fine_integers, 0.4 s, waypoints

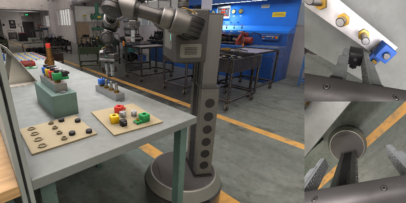R 334 -194 1163, 0 0 -100, 0 -100 0, 110. L 485 -5 978, -1 1 -100, 82 -57 -1, 23. Base. Camera 394 1306 1253, -12 -94 -33, -99 13 0
33445,-19419,116275,-31397,-3,-28,11000,48517,-530,97770,-27753,-14540,33,2305,0,0,0

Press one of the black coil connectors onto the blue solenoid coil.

33441,-19383,116281,-31390,-4,-30,11000,51198,-6369,97530,-30131,-8843,-77,17,-21,0,0
